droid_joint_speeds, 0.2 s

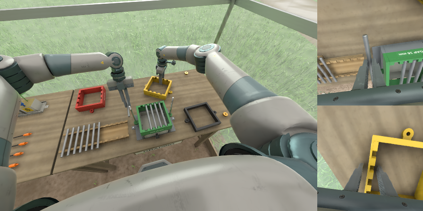R joints 83 16 -110 44 -79 69 -28, 789 -214 17, 1 0 -100, -83 56 -1, 38. L joints 90 22 -104 93 -72 84 -113, 535 73 122, -35 0 -94, 0 -100 0, 11. Torso joints 761. Base. Camera 127 -18 654, 55 -14 -82, -25 -97 0

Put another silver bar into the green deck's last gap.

[-0.01, 0.00, 0.00, 0.00, -0.01, -0.01, 0.00, 0.70, 0.06, -0.31, 0.04, -0.02, 0.10, -0.04, 0.28, 1.00, 0.012, 0.000, 0.000, 0.00]
